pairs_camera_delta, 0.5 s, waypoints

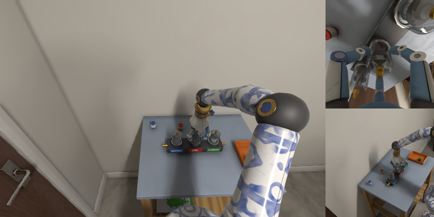R 175 144 821, -1 76 65, 13 64 -75, 49, tips 0 -32 146, 28 16 146, -28 16 147. Base. Camera 749, 0 -76 -66

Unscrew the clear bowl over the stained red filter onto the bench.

position x=+0 y=+0 z=-1 rotation rx=+0.0 ry=+9.9 rz=+8.6 grip=+13 thumb thumb_x=+0 thumb_y=-7 thumb_z=+1 index index_x=+5 index_y=+3 index_z=+0 middle middle_x=-5 middle_y=+4 middle_z=+0 | base forward=+0 left=+0 turn_left=+0.0
